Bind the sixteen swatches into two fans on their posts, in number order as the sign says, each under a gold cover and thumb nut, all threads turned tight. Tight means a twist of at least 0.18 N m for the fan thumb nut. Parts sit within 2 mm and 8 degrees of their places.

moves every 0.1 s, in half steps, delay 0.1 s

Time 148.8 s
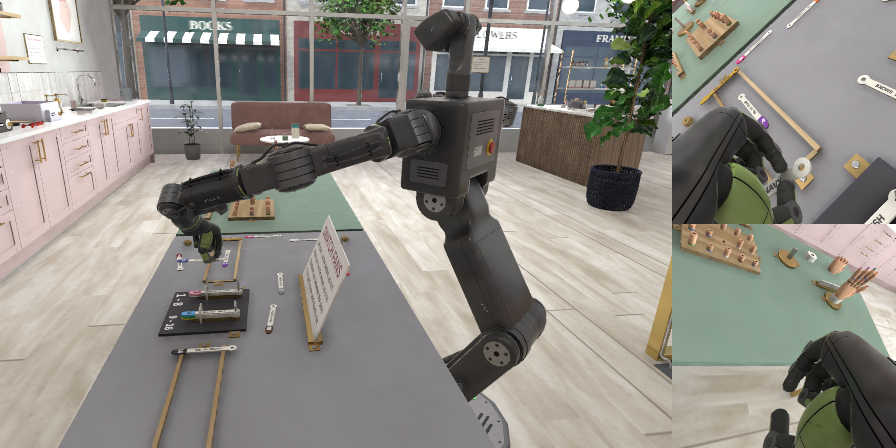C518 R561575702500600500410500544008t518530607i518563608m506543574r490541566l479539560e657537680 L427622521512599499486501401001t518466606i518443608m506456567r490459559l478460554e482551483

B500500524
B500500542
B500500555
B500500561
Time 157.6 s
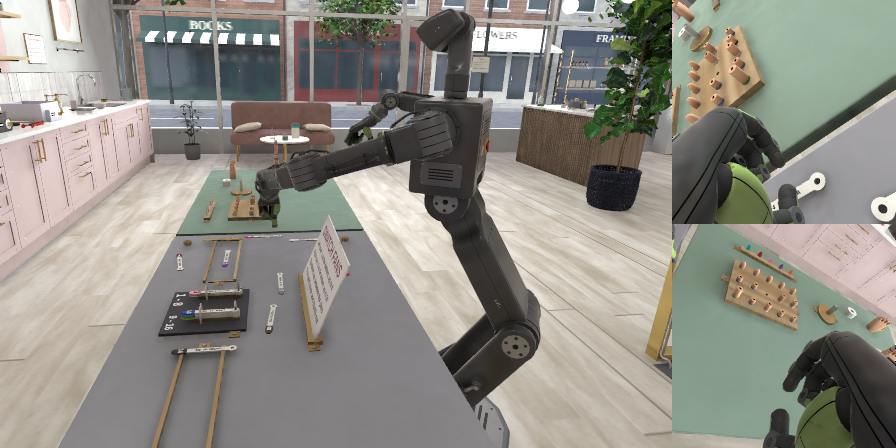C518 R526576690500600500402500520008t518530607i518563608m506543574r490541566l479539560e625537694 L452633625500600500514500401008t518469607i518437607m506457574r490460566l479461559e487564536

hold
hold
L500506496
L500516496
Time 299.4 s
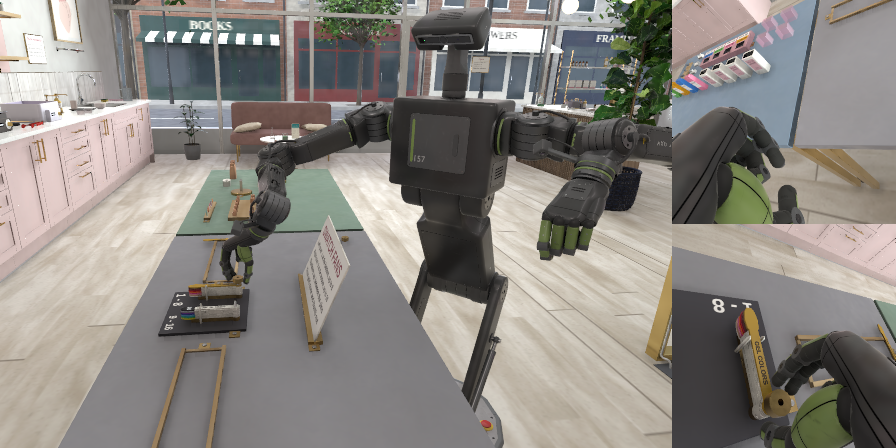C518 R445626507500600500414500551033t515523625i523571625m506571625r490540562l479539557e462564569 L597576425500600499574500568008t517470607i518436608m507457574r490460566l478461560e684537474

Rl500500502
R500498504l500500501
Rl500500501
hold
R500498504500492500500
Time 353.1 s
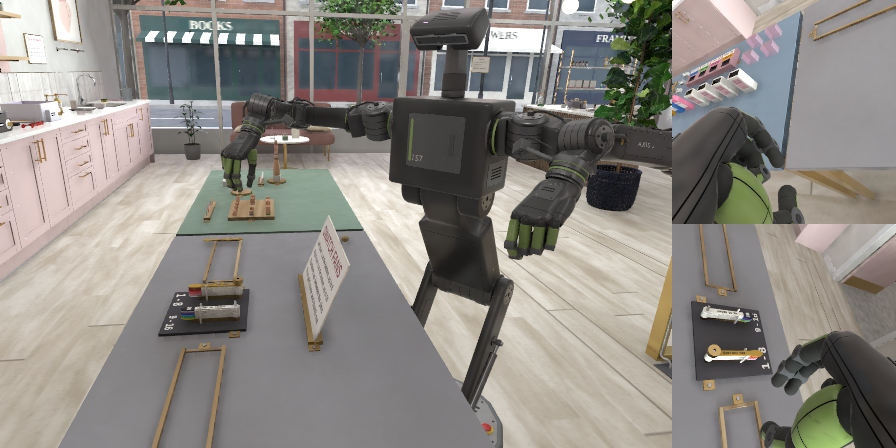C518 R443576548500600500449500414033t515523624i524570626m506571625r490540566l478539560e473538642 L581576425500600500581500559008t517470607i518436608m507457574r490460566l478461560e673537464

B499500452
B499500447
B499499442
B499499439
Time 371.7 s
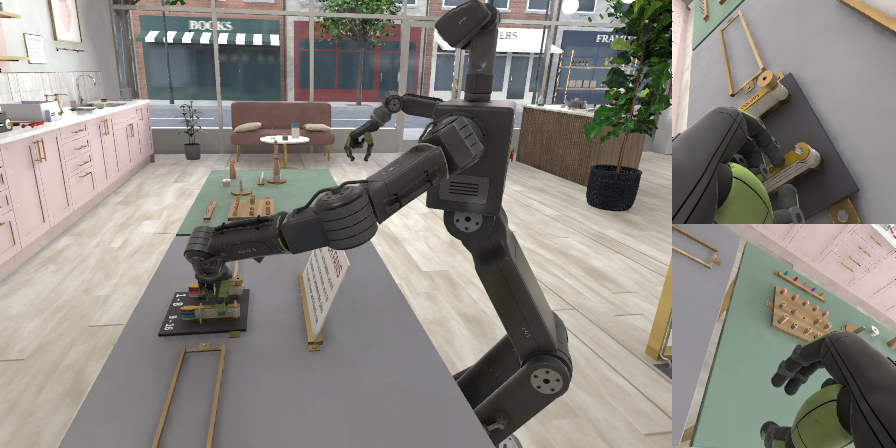C518 R525576654500600500401500517033t515523624i524570626m506571625r490540566l478539560e624538659 L444631475500600500515500401008t518470607i518436608m506457574r490459566l479461560e510559426

L502448498
L502454498
L502470500
hold
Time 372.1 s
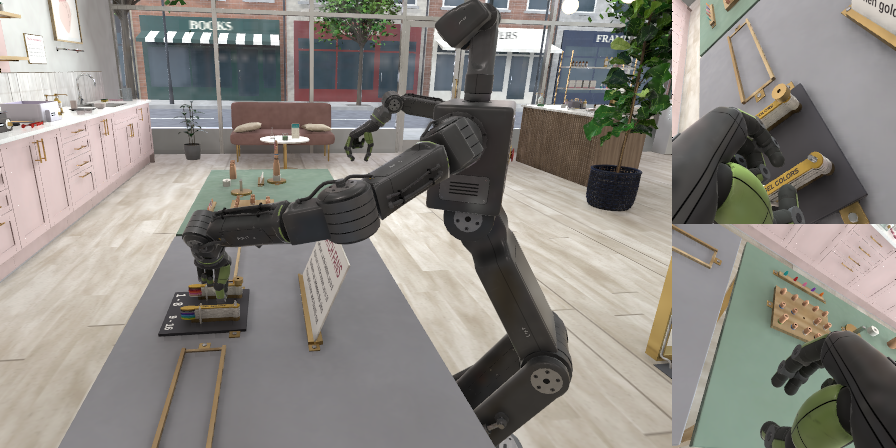C518 R525576654500600500401500517033t515523624i524570626m506571625r490540566l478539560e624538659 L444622475500600500515500401008t518470607i518436608m506457574r490459566l479461560e511555424

hold
hold
Lt500501501i500499502m500500501
Lt501507509i499491511m500499512
Lt501522517i498476517m499487534
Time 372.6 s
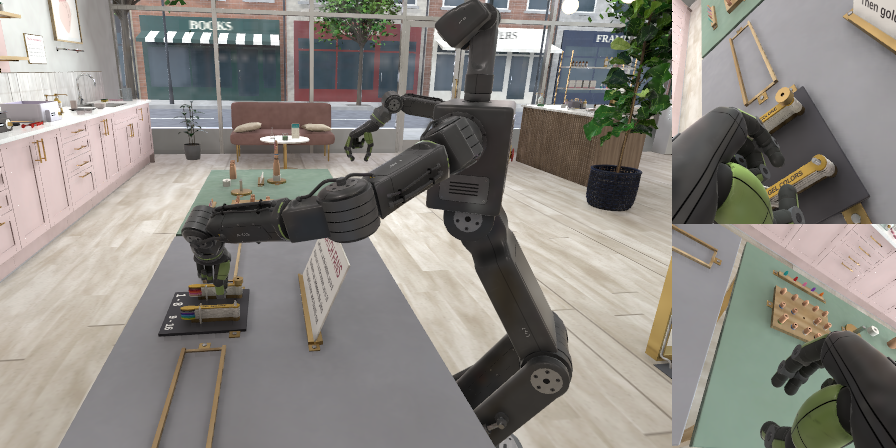C518 R525576654500600500401500517033t515523624i524570626m506571625r490540566l478539560e624538659 L444622475500600500515500401009t518470608i518435610m506457575r490459566l479461560e511555424

Lt498534515i503467513m499456546
Lt499532506i505473504m501443535
Lt497520499i504487500m501454514
Li504493499m501477501
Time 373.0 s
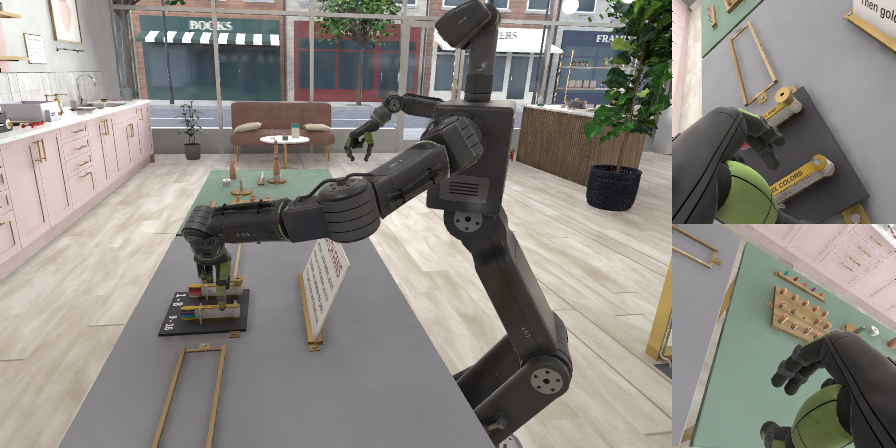C518 R525576654500600500401500517033t515523624i524570626m506571625r490540566l478539560e624538659 L444622475500600500515500401088t517507624i520399625m506408626r490459566l479461560e511555424

hold
hold
hold
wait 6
L506494510t500485501i500511501m500511500e498494500
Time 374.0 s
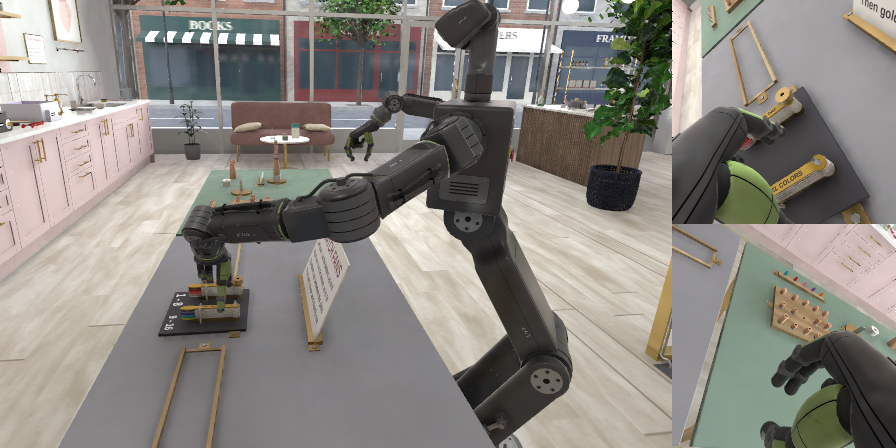C518 R525576654500600500401500517033t515523624i524570626m506571625r490540566l478539560e624538659 L444622475500600500515500401096t515512623i523395625m506394625r490459566l479461560e511555424

L509490526500498500500t500484501i500512501m500512500e498492500
L512484548500496500500t500487500i500511500m500512500e496492502
L520482567500494500500t500488500i500509499m500512500
L525478585500492500500t500486500i500510499m500512500
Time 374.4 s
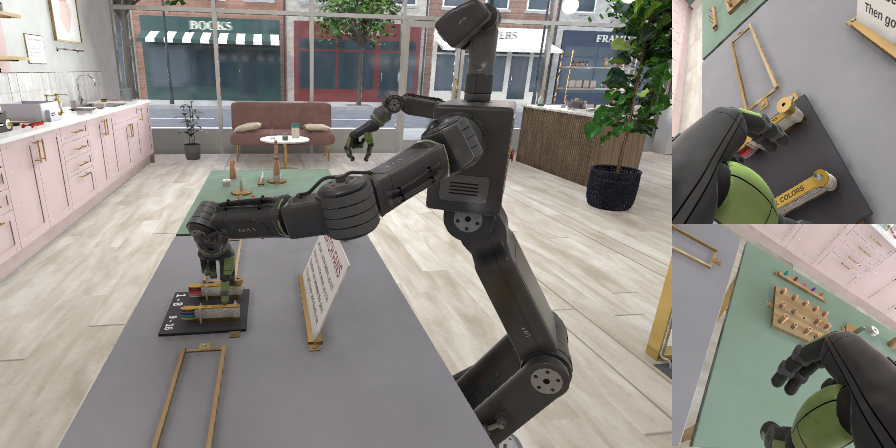C518 R525576654500600500401500517033t515523624i524570626m506571625r490540566l478539560e624538659 L446620483500600500517500401072t515495624i523409626m506408625r490459566l479461560e511554424

L526474597500490500500t500486500i500511500m500512500
L528472603500490502500t500496500i500512500m500512500
L530472603500492502500t500498500i500505500m500505500
L528472599500492500500t500498500i500505500m500504500
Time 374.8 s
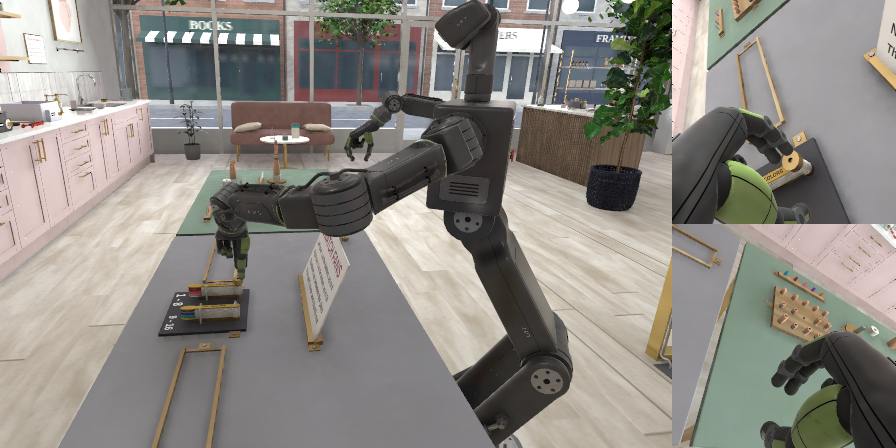C518 R525576654500600500401500517033t515523624i524570626m506571625r490540566l478539560e624538659 L451615503500600499524500403044t515483624i523424625m506424625r490459566l479461560e506554428

L528472601502490500500e466498541
L530474603502490500500t501493499i500505500m500505499l500500499e464496547
L528472601500490500500t500500499i501500500m500501500l500499500
L528472599500490498500t500501500i500499500l500500501
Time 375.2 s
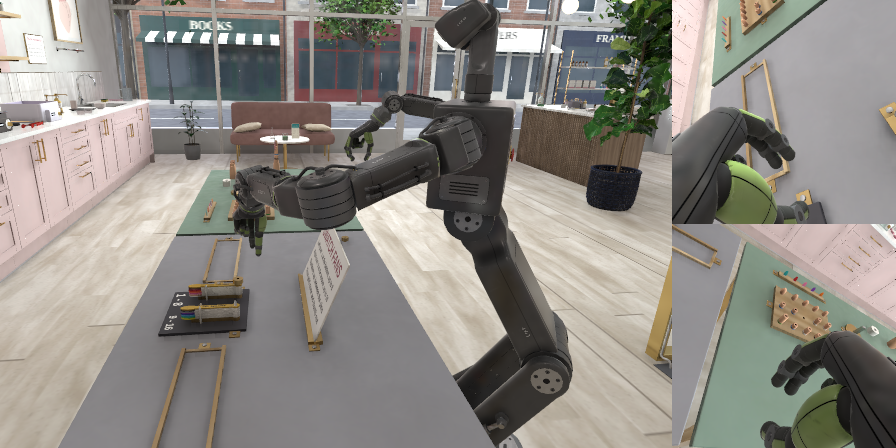C518 R525576654500600500401500517033t515523624i524570626m506571625r490540566l478539560e624538659 L457609526500600500530500405035t515478624i523428625m506428625r490459566l479461559e499554438

L528474599502490500500l500500501
L530476599502490500500
L532476599500490500500
L536480597500490500500
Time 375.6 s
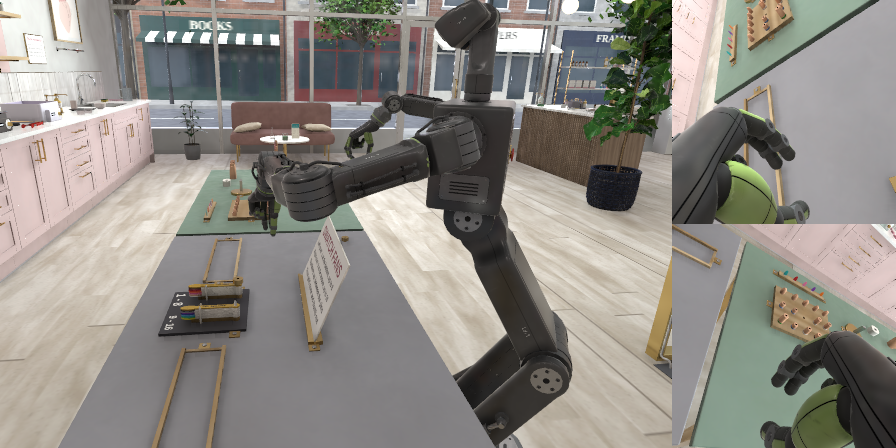C518 R525576654500600500401500517033t515523624i524570626m506571625r490540566l478539560e624538659 L463604547500600500537500407039t515480624i523426625m506427625r490459566l479461560e492555454

L540486596500492500500e477500583
L546494596502492500500e481500589
L549496594502490500500
L551498594500490500500
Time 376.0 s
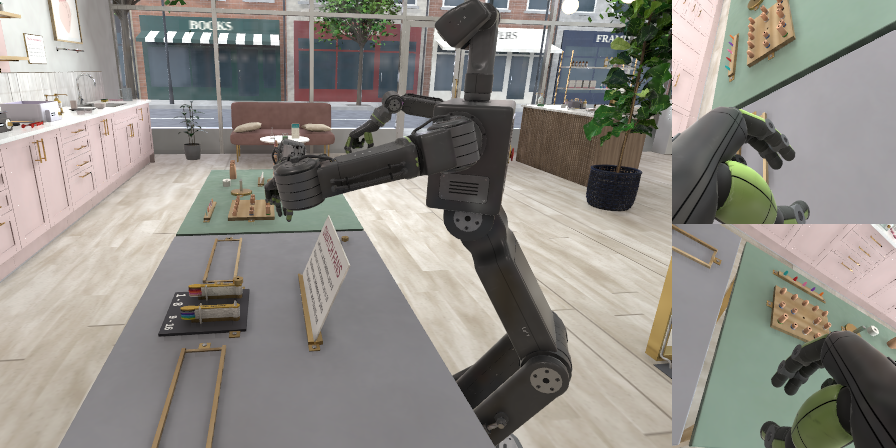C518 R525576654500600500401500517033t515523624i524570626m506571625r490540566l478539560e624538659 L472602569500600500543500409039t515480624i523426625m506427625r490459566l479461560e488556472

L551498592500490500500
L553502590502492500500
L555508586502492500500
L557520576500490502500
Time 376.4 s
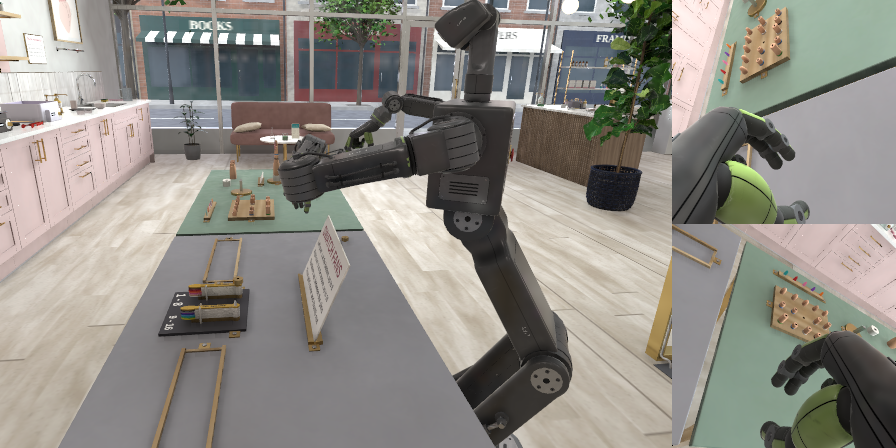C518 R525576654500600500401500517033t515523624i524570626m506571625r490540566l478539560e624538659 L483602589501600500549500413039t515480624i523426625m506427625r490459566l479461560e489558493

L562532568500490502500e525518581
L566544556502492500500e529524569
L572554549502492500500e536534563
L572560545500490500500e542538564
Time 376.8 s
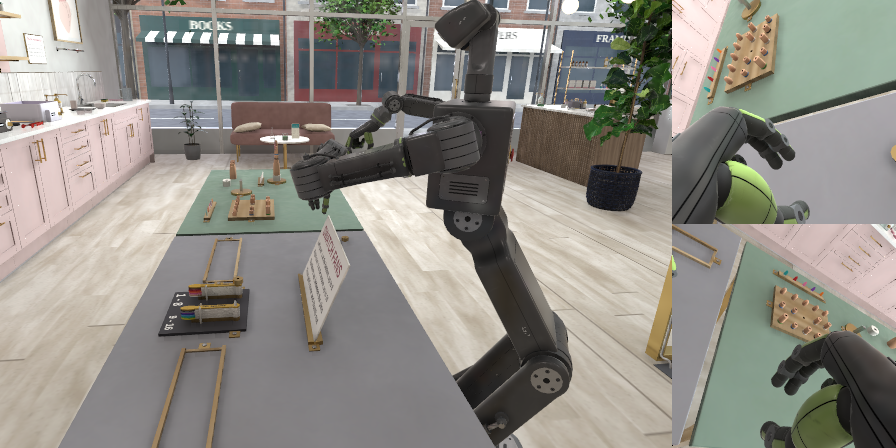C518 R525576654500600500401500517033t515523624i524570626m506571625r490540566l478539560e624538659 L496611604500600500554499416039t515480624i523426625m506427625r490459566l479461560e495564508

L572560545500490500500e546538562
L566554542502492500500e548536556
L557546534502494502500e544528548
L539532523500496502500
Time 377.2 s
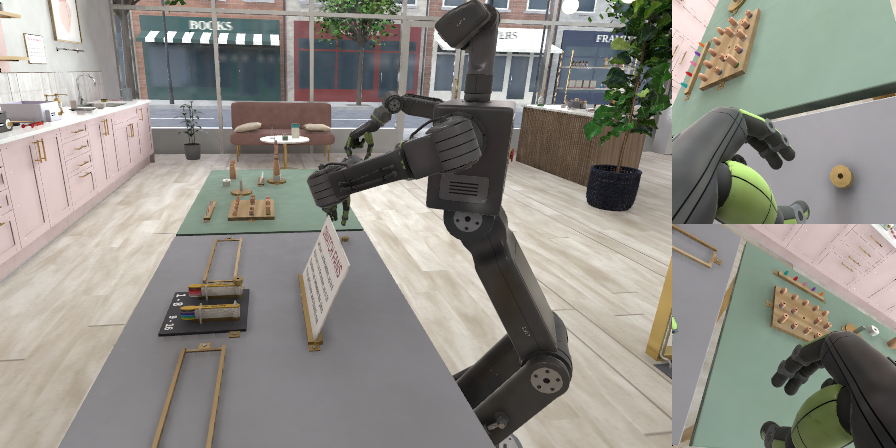C518 R525576654500600500401500517033t515523624i524570626m506571625r490540566l478539560e624538659 L511623614500600500560500420039t515480624i523426625m506427625r490459566l479461560e505571520

L526520513500498500500
hold
L504500498
hold
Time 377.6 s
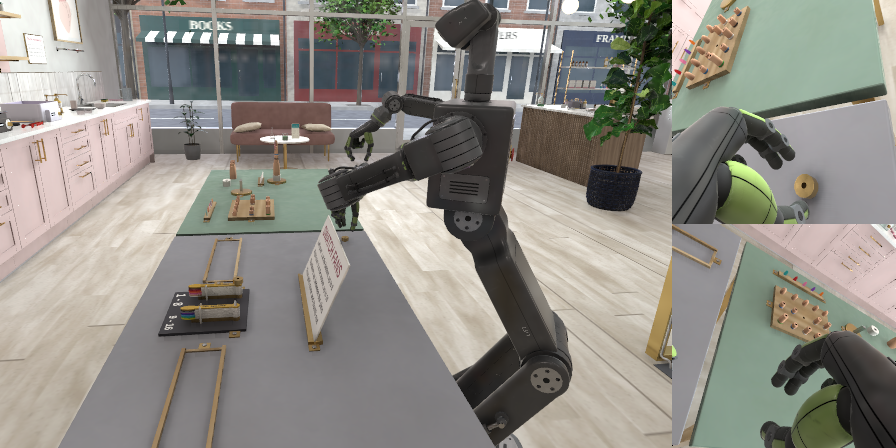C518 R525576654500600500401500517033t515523624i524570626m506571625r490540566l478539560e624538659 L515627617500600500561500421039t515480624i523426625m506427625r490459566l479461560e507572522

hold
hold
hold
L500498496
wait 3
L500506498500498500500
L498516498
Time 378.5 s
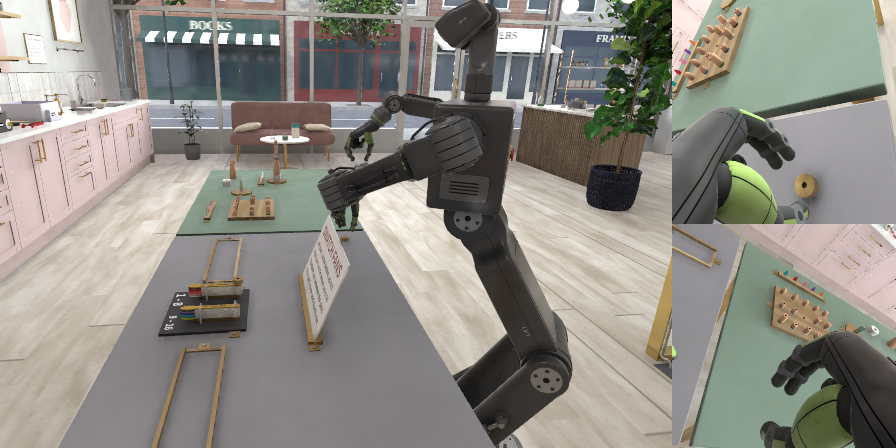C518 R525576654500600500401500517033t515523624i524570626m506571625r490540566l478539560e624538659 L515628616500600500561500421039t515480624i523426625m506427625r490459566l479461560e508573522

L496528498
L494536498
L496536498
L498528498
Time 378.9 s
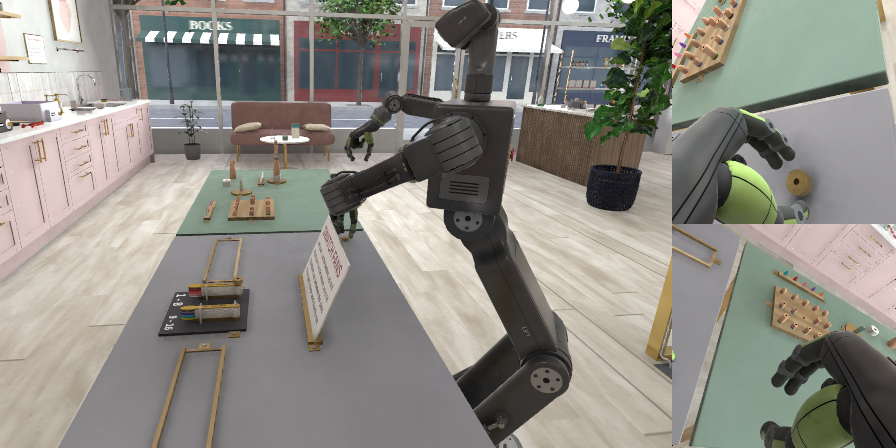C518 R525576654500600500401500517033t515523624i524570626m506571625r490540566l478539560e624538659 L514635617500600500562499421039t515480624i523426625m506427625r490459566l479461560e510576522

L500518498e516520501
L502508498e514520499
Le510512500
hold
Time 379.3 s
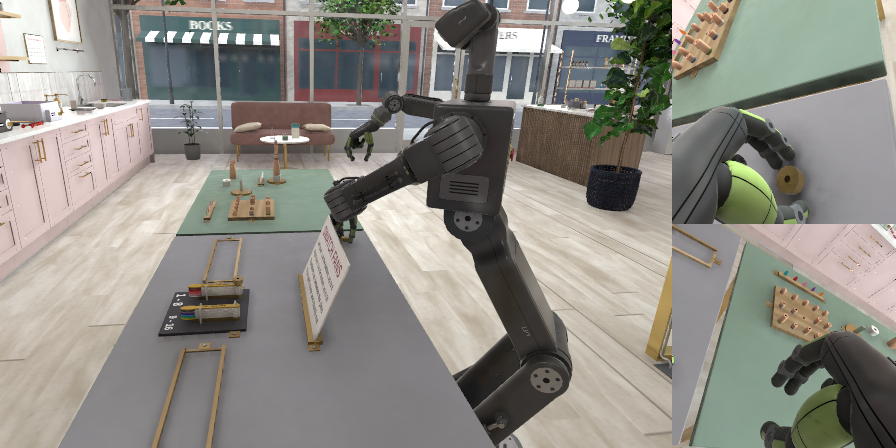C518 R525576654500600500401500517033t515523624i524570626m506571625r490540566l478539560e624538659 L514638617500600500562500421039t515480624i523426625m506427625r490459566l479461560e512580522

hold
Lt500494500i500506500m500506500
Lt500496500i500502500m500502500l500500499
Lt501482496i499508498m500508497r500500499l500500498
Lt500497500i500505500m500505500r500500501l501500500
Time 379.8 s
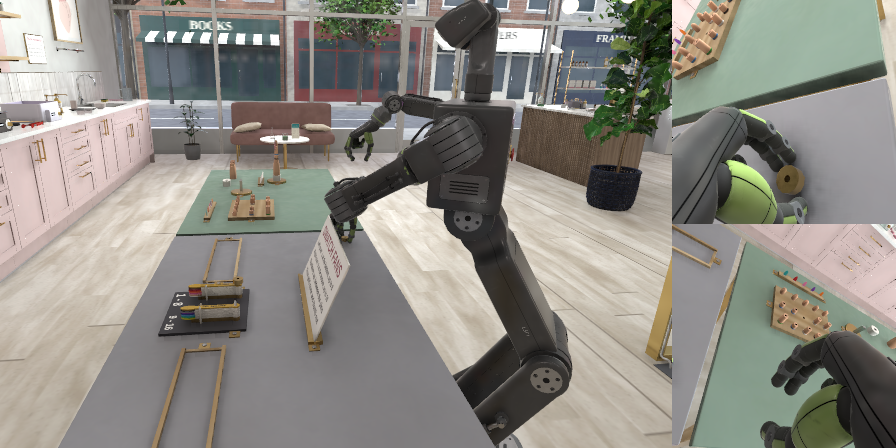C518 R525576654500600500401500517033t515523624i524570626m506571625r490540566l478539560e624538659 L514638617500600500562500421030t515476624i523430625m506430625r490459566l479461559e512580522

Lt499499501i501503501l500500501
Lt500498500i500501500m500501500r499500500
Lt502476492i499511496m500511495r500500497l500500498
Lt503471488i498514495m500514494
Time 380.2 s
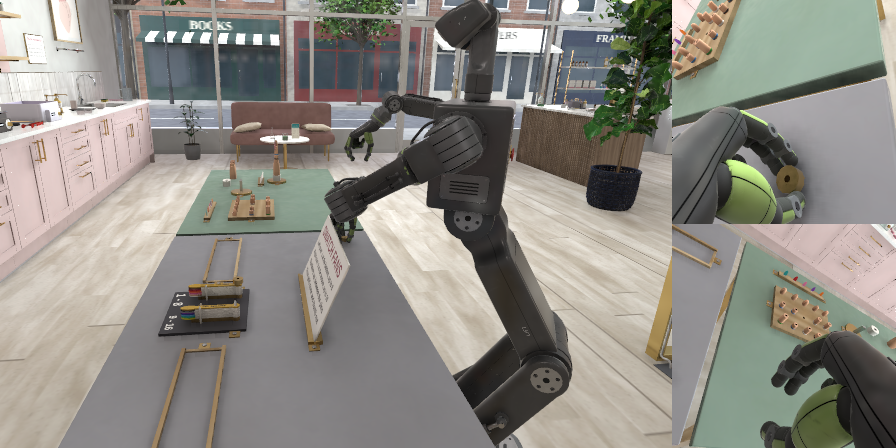C518 R525576654500600500401500517033t515523624i524570626m506571625r490540566l478539560e624538659 L514638617500600500562500421020t515470624i523434625m506435625r490460566l478461560e512580522

Lt502479493i499511497m500511496r500500497l501499497
Lt502478492i498512497m499512496r500500497l501499497
Lt502480493i498511497m499511496r500500497
Lt502482494i498510497m500510496r500500497l500500498
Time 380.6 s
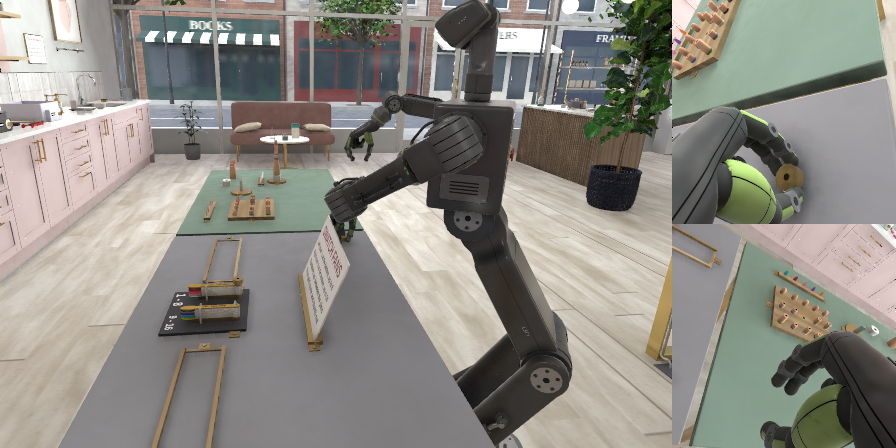C518 R525576654500600500401500517033t515523624i524570626m506571625r490540566l478539560e624538659 L514638617500600500562500421016t515467623i524436625m506436624r490460562l479460556e512580522

Lt501485495i498508497m500508497r500500497l500500498
Lt501488496i499507498m500506498l500500498
L500496498t501489497i499506499r500499498l500499498
L500492498m500505498r500499498l500499498
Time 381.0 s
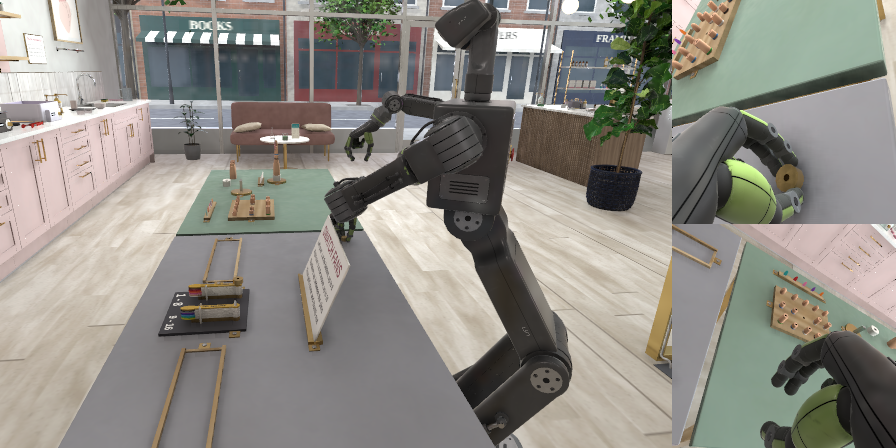C518 R525576654500600500401500517033t515523624i524570626m506571625r490540566l478539560e624538659 L514638617500600500562500421017t515468623i524436625m506436625r490460558l479460553e512580522

L500482498t500490497i499506498
L500472496i499505498r499499499l500499499
L494464488500496500500t500491497m501504498
L489460478500490500500r499499499
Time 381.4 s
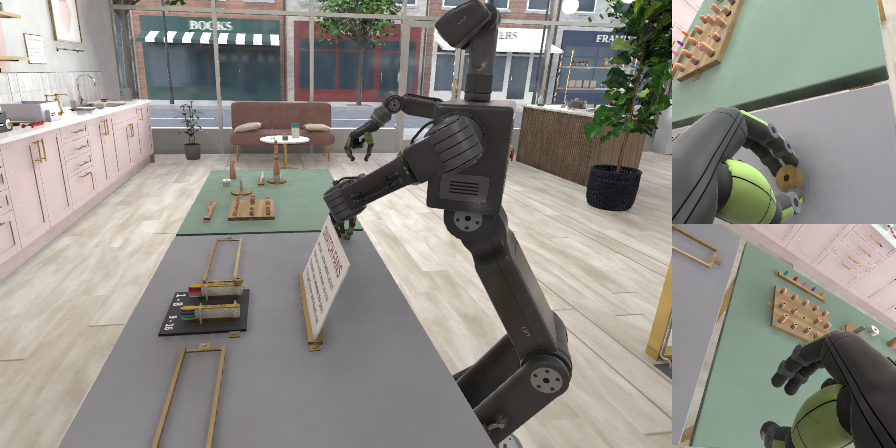C518 R525576654500600500401500517033t515523624i524570626m506571625r490540566l478539560e624538659 L514634616500600500562500421018t515469624i524436625m506436625r490458557l478458551e510578521

L475462459500482500500t501489497m500505498r500499499
L462468443500476500500t501487496i499506498m500506498
L449476424500468500500t502485495i499507498m500508497e468498451
L443484414500464500500t502482495i499508498m500509497r500499500e468498445
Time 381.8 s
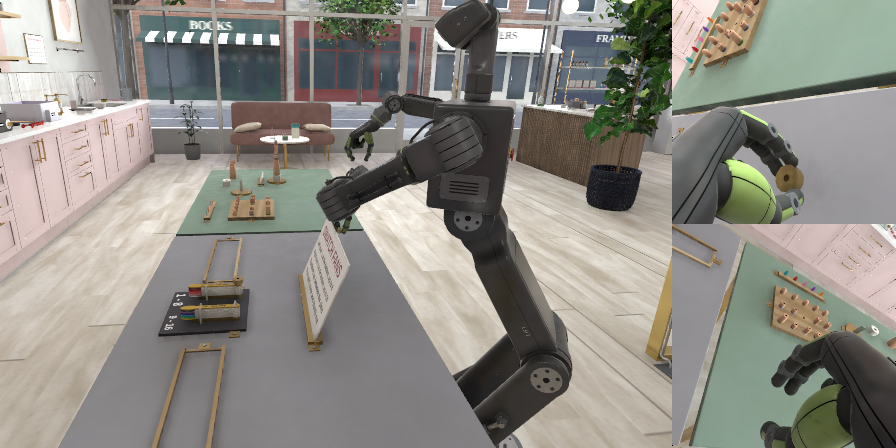C518 R525576654500600500401500517033t515523624i524570626m506571625r490540566l478539560e624538659 L507627607500600500573500431018t515468623i524436625m506436624r490457556l478458551e504577513

L439488410500462500500t502480493i498509497m499510496e474502441
L439490408500460500500t502480493i498510497e480504441
L443490408498460500500t502482493e482504441
L445490406498460500500t502483494e484502441
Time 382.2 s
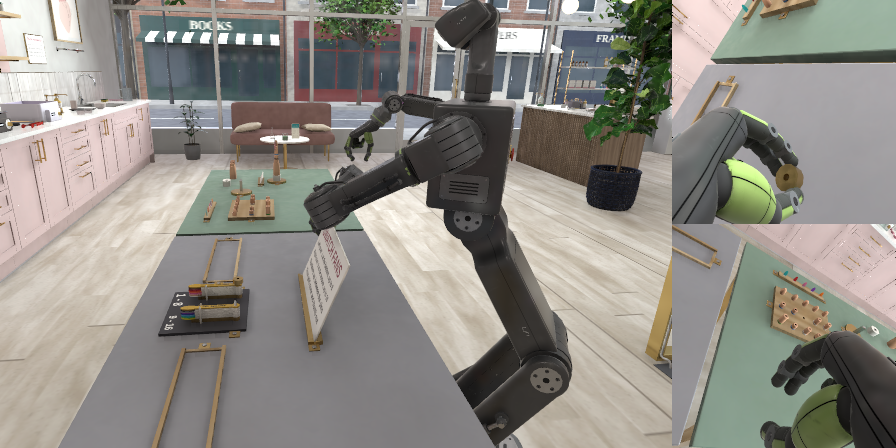C518 R525576654500600500401500517033t515523624i524570626m506571625r490540566l478539560e624538659 L494625588500600501589500455016t515467623i524436625m505436624r490457556l478458551e499578499

L448490404500460500500i498509497e488502440
L452490402500462500500m501509496e490502438
L454492400498460500500t501487496i499508498m501507498e492500438
L454492400498460500500t502485495m500508497e496498440
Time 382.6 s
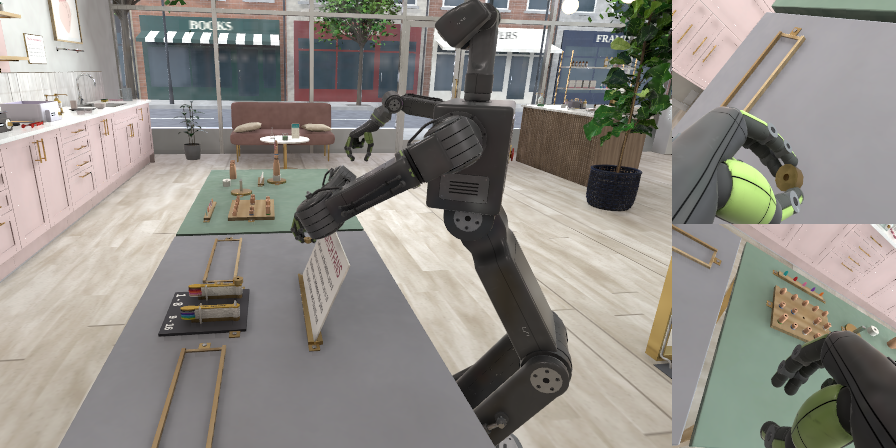C518 R525576654500600500401500517033t515523624i524570626m506571625r490540566l478539560e624538659 L483623567500600500599500483017t515468623i523435625m506436624r490457556l478458551e497579484

L456490400500460500500t502484495i499509498e498496440
L456492400500460500500t501487496i499507498m500507497e500496438
L458492400498462500500t501490497i499506498m500505498e502496440
L458490398498460502500t501492497i499505498e504492440
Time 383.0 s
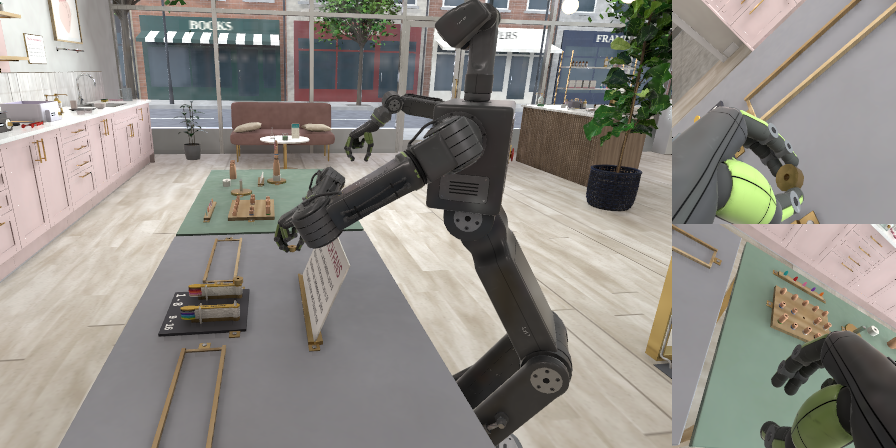C518 R525576654500600500401500517033t515523624i524570626m506571625r490540566l478539560e624538659 L473622546500600501599499513017t515468624i524436625m506436625r490457556l478458551e497578470

L462492397500460502500t501492498e506492440
L464492397500460500500t501490498e510492440
L466492395500460500500t501488497i498506499e512490442
L466490395500460500500t501487496m500506498e512484442
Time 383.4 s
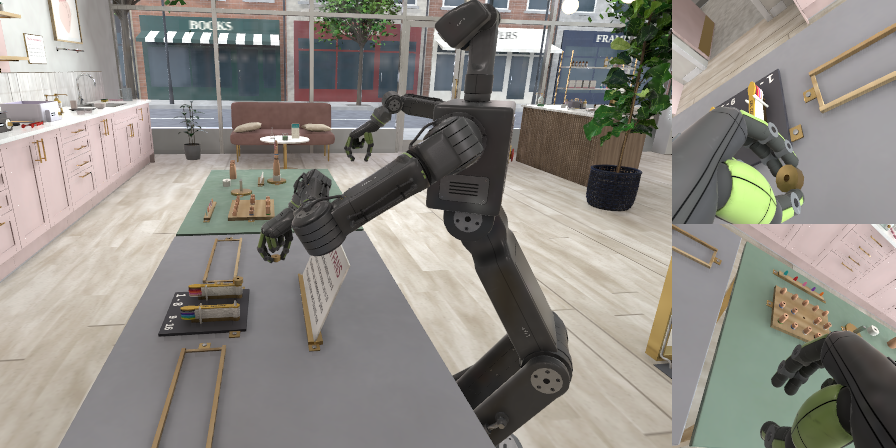C518 R525576654500600500401500517033t515523624i524570626m506571625r490540566l478539560e624538659 L465621525500600500591500542018t515469624i524436625m506436624r490457556l478458551e499576457

L466492397498462500500
L464492397498462500500t501489496i499506498m500505498
L466492395500460500500t501490497i499506498
L468492397500460500500t501491497i499505498
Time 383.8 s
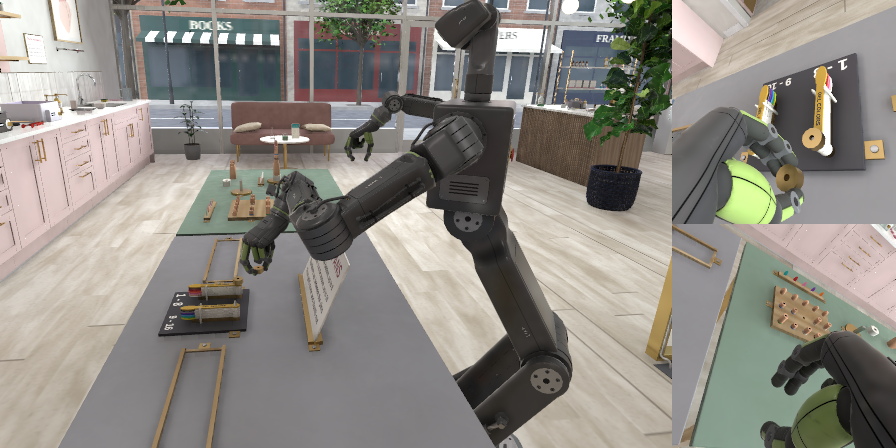C518 R525576654500600500401500517033t515523624i524570626m506571625r490540566l478539560e624538659 L457619502500600500575500566018t515468624i523436625m506436625r490457556l478458551e503573445

L469492407500466500500t501490497e511480462
L475494421500470500500t501489497e507480470
L482494443500478500500t501487496i499506498
L489496466498486500500i499507498m500506498
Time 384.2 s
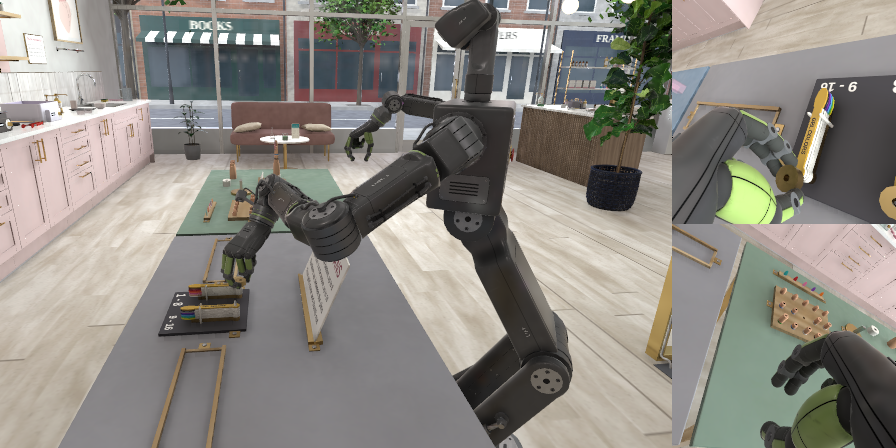C518 R525576654500600500401500517033t515523624i524570626m506571625r490540566l478539560e624538659 L451618484500600500556499583018t515469624i523435625m506436624r490457556l478458551e505569438

L495496484t501487496
L500496494t501486496
L502498498
hold
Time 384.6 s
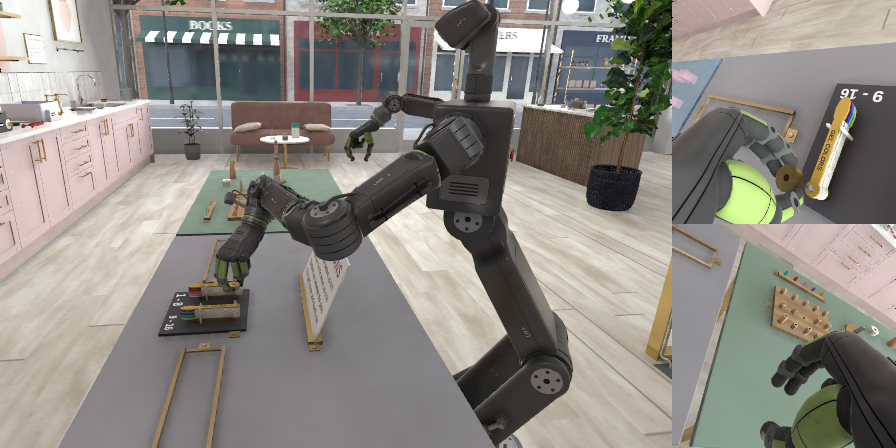C518 R525576654500600500401500517033t515523624i524570626m506571625r490540566l478539560e624538659 L449618481500600500553500585017t515468623i523436625m505436625r490457556l478458551e505569438

hold
hold
Lt501488496
L502498500
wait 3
L502502500
L502508500
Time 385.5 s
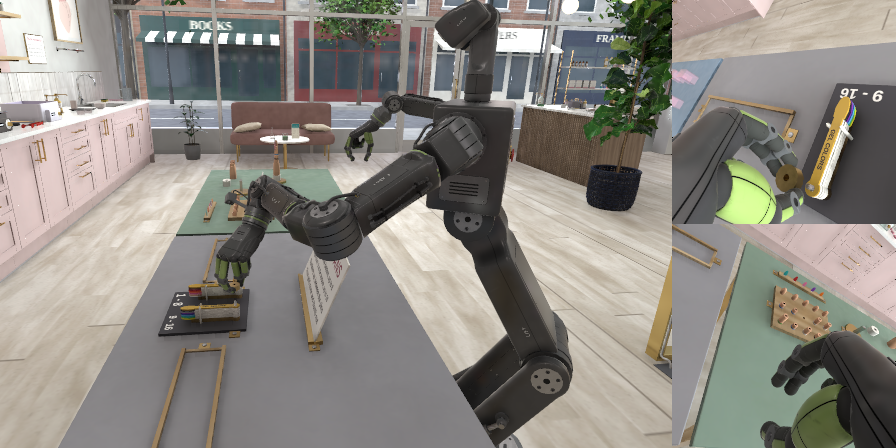C518 R525576654500600500401500517033t515523624i524570626m506571625r490540566l478539560e624538659 L449618481500600499553500585017t515468623i523436625m505436625r490457556l478458551e505569438

L502516498
L502520498
L502520500
L502518500
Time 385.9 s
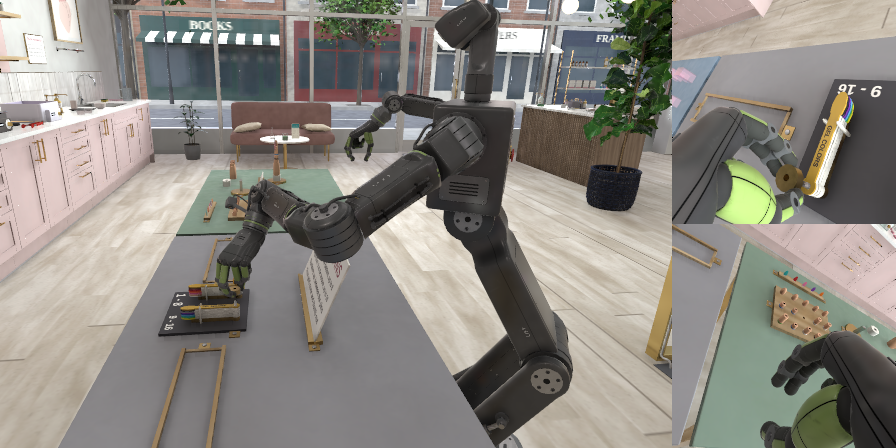C518 R525576654500600500401500517033t515523624i524570626m506571625r490540566l478539560e624538659 L450622481501600499553500585017t515468623i523436625m505436625r490457556l478458551e505571439

L502514498
L500510498
L500508498
L502508498
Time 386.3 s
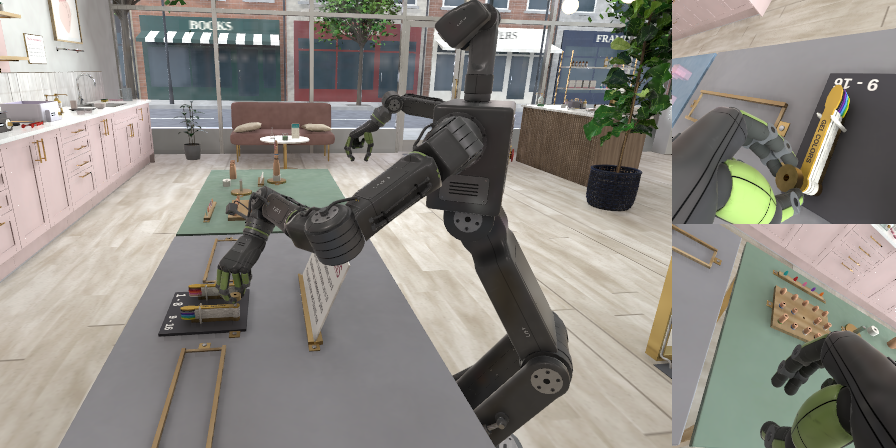C518 R525576654500600500401500517033t515523624i524570626m506571625r490540566l478539560e624538659 L449625481500600500553500585017t515468623i523436625m505436625r490457556l478458551e506572439

hold
L502502500
Lt501485495i499508498m501508497
Lt502477491i498512496m500512495
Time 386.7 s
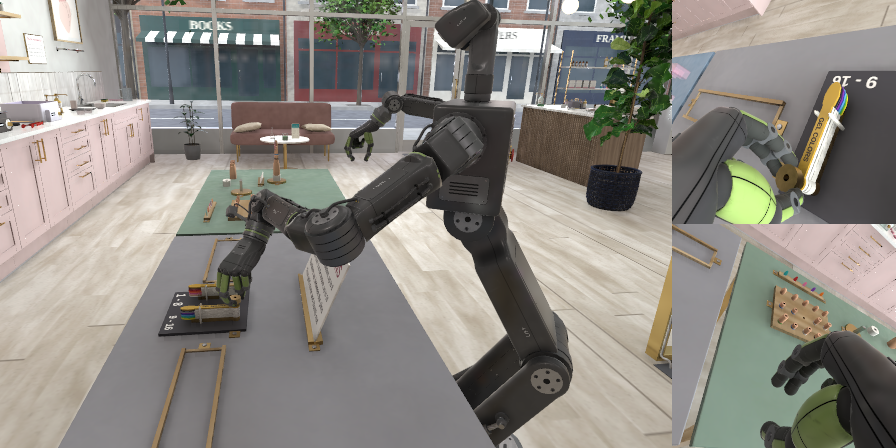C518 R525576654500600500401500517033t515523624i524570626m506571625r490540566l478539560e624538659 L450627481500600499553500585017t515468623i523435625m505436625r490457556l478458551e506572439

Lt502476491i498513496
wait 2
L500498498502546500500t502478491
L498498496502592500500t502479492i498512496
L500498496500612502500t503476490i498513496m500513495e543442418
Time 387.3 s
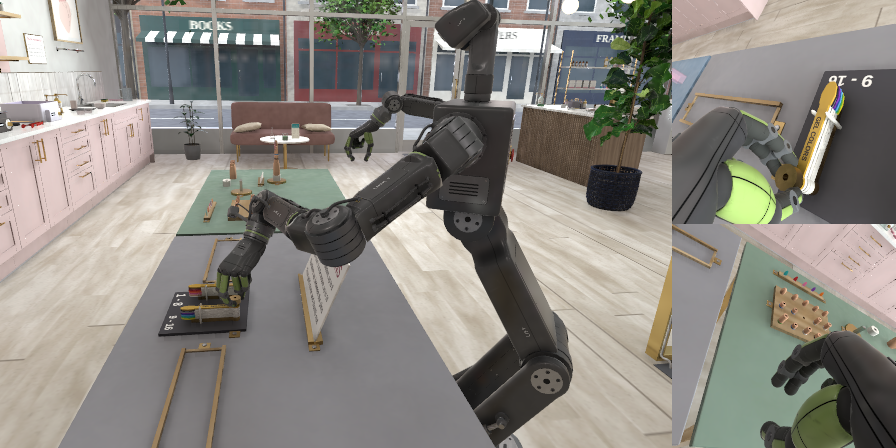C518 R525576654500600500401500517033t515523624i524570626m506571625r490540566l478539560e624538659 L450627481501600500570500571016t514467623i524436625m505436624r490457556l478458551e510568432

L500498496500612502500t504473488i498514495m500513494
L500498498500614500500t504470487i498515495m500514494
L500498500500612500500t504471487i498514495
L500498500500594500500t503472488m501513494
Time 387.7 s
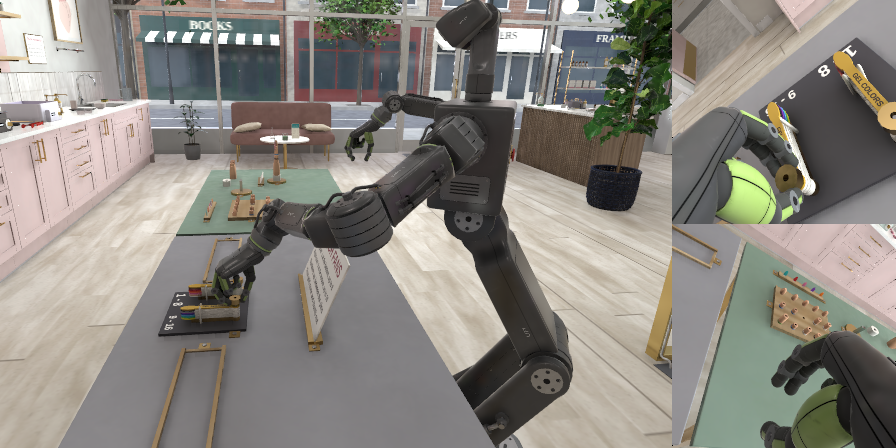C518 R525576654500600500401500517033t515523624i524570626m506571625r490540566l478539560e624538659 L450627480501600499600499496015t515467623i524437625m505437624r490457556l478458551e518556418

L500498500502572500500t503473489i498513496e509466484
L502498500502564500500t503475490m500512495
L502498500500562500500t503477491i498511497m500511496
L502500500500560500500t502483494i498507497m500508497l500500499
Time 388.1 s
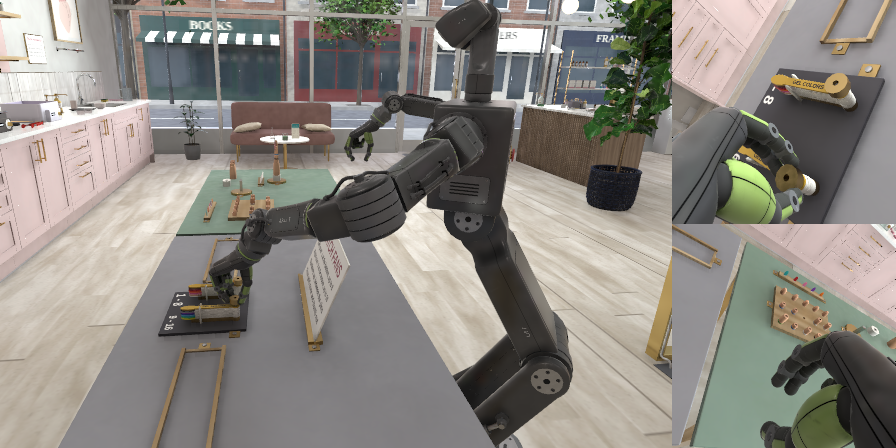C518 R525576654500600500401500517033t515523624i524570626m506571625r490540566l478539560e624538659 L450627480500600500584500445016t514468623i524437625m506437624r490457556l478458551e520551416

L502500500500558500500t502486495i498507498m500507497
L502500500500558500500t502484495
L502500500500564500500t502479492i498510497m500510496
L502498500500572500500t502478492
